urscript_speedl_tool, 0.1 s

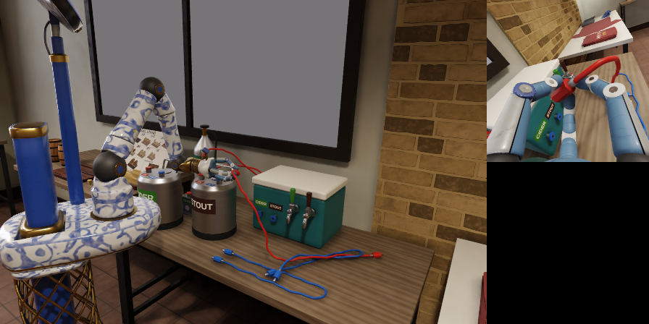R -35 408 1331, 96 8 -28, -23 79 -56, 22, tips 0 -17 149, 15 12 147, -17 13 148. Base. Camera 752, 0 26 96, 100 -1 0

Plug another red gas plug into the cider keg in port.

speedl(in_tool([0.000, 0.000, 0.000, 0.00, 0.00, 0.00]), a=5)
rq_move(218)
set_thumb([0.000, 0.000, 0.000])
set_index([0.000, 0.000, 0.000])
set_middle([0.000, 0.000, 0.000])
set_base([-0.117, 0.106, 0.00])
